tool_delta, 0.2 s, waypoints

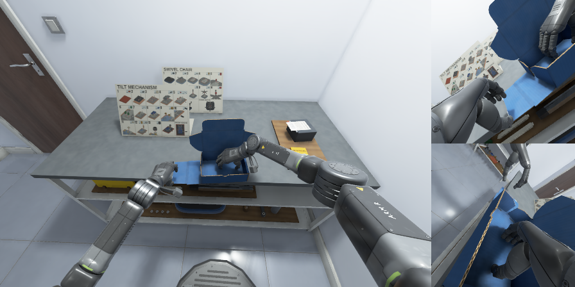R 66 662 482, 0 98 18, -100 -2 6, 62, tips 15 8 124, 21 85 125, 4 85 125, -13 86 122, -27 88 109. L -191 626 405, 5 94 34, -12 34 -93, 43, tips 15 -18 124, 21 -75 125, 4 -76 125, -12 -76 122, -27 -78 109. Base. Head 4 45. Camera 1440, 0 71 70, 100 0 0

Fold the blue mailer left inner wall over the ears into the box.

R504494511500501500514t503488500i501504501m500500500r500500500l499500500 L507533501527502504501t500500500i500499500m500501500l500500500
